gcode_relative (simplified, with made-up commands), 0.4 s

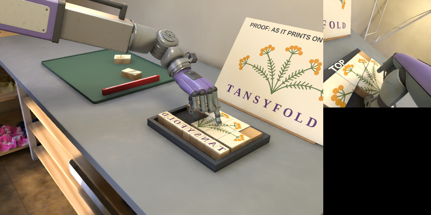R 629 -387 51, 1 -30 -95, 3 -95 30, 39, tips 14 8 122, 15 87 122, 7 36 86, -9 31 77, -18 33 68. Base. Camera 99 -868 443, 55 70 -46, 79 -61 2

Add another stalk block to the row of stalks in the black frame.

G91 G1 X6.5 Y53.1 Z14.5 A2.1 B0.0 C12.0 S33.3
M100 (thumb) 0.0 2.6 0.0
M100 (index) 0.2 -6.6 -0.6
M100 (ring) -0.3 -0.8 1.3
M100 (little) 0.2 -0.5 3.6
